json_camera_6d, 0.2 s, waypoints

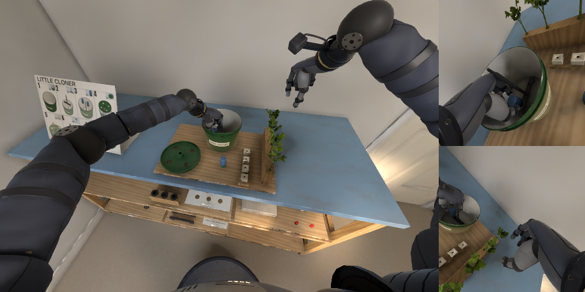R 229 -152 484, 0 67 74, -7 -74 67, 29, tips 15 16 124, 15 77 125, 6 44 74, -10 40 66, -21 39 60. L -20 -71 707, 0 65 76, -79 47 -40, 8, tips 16 -29 124, 16 -60 125, 7 -45 63, -10 -43 56, -22 -42 51. Camera 562, 0 -67 -74
{"right": {"position": [0.229, -0.152, 0.484], "rotation": [-0.997, 0.053, -0.050, -0.073, -0.738, 0.671], "gripper": 0.029, "thumb": [0.015, 0.016, 0.124], "index": [0.015, 0.077, 0.125], "middle": [0.006, 0.044, 0.074], "ring": [-0.010, 0.040, 0.066], "little": [-0.021, 0.039, 0.060]}, "left": {"position": [-0.020, -0.071, 0.707], "rotation": [0.619, 0.596, -0.511, -0.785, 0.473, -0.400], "gripper": 0.008, "thumb": [0.016, -0.029, 0.124], "index": [0.016, -0.060, 0.125], "middle": [0.007, -0.045, 0.063], "ring": [-0.010, -0.043, 0.056], "little": [-0.022, -0.042, 0.051]}}

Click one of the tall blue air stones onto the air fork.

{"right": {"position": [0.229, -0.153, 0.485], "rotation": [-0.998, 0.046, -0.051, -0.068, -0.740, 0.669], "gripper": 0.029, "thumb": [0.015, 0.016, 0.124], "index": [0.015, 0.077, 0.125], "middle": [0.006, 0.044, 0.075], "ring": [-0.010, 0.040, 0.066], "little": [-0.021, 0.040, 0.060]}, "left": {"position": [-0.021, -0.065, 0.714], "rotation": [0.619, 0.601, -0.505, -0.785, 0.477, -0.395], "gripper": 0.000, "thumb": [0.018, -0.047, 0.118], "index": [0.018, -0.043, 0.119], "middle": [0.007, -0.045, 0.063], "ring": [-0.010, -0.042, 0.056], "little": [-0.022, -0.041, 0.051]}}
